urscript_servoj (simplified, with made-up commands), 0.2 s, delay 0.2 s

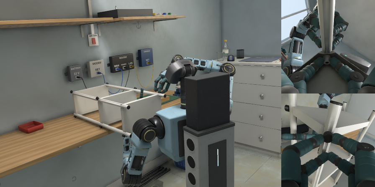R joints 147 44 -105 107 -17 65 124, 324 3 995, -10 72 -69, -40 60 69, 10, tips 17 -13 130, 19 13 131, -19 4 127, -19 -5 127. L joints 11 14 -15 128 -39 55 -84, 319 34 960, -20 -70 68, -19 71 68, 112, tips 19 92 115, 19 -92 115, -19 -14 131, -19 10 131. Torso joints 392. Base. Camera -992 760 1346, 87 -43 -23, -45 -89 -8
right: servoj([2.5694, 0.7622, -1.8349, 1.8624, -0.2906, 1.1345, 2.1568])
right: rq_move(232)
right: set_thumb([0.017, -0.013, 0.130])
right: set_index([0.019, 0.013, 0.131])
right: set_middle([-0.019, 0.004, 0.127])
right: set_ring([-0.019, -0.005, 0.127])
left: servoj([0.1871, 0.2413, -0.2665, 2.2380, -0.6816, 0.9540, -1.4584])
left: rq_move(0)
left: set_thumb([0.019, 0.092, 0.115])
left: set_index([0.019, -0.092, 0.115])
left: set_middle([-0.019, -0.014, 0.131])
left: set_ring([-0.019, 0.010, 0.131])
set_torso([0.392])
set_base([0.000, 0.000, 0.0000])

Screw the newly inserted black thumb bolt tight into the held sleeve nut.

right: servoj([2.5973, 0.7530, -1.8640, 1.8566, -0.2772, 1.1431, 2.2678])
right: rq_move(254)
right: set_thumb([0.018, 0.014, 0.115])
right: set_index([0.018, -0.026, 0.103])
right: set_middle([-0.019, -0.025, 0.104])
right: set_ring([-0.019, 0.024, 0.106])
left: servoj([0.1866, 0.2412, -0.2655, 2.2366, -0.6807, 0.9570, -1.4599])
left: set_middle([-0.019, -0.003, 0.127])
left: set_ring([-0.019, -0.003, 0.125])
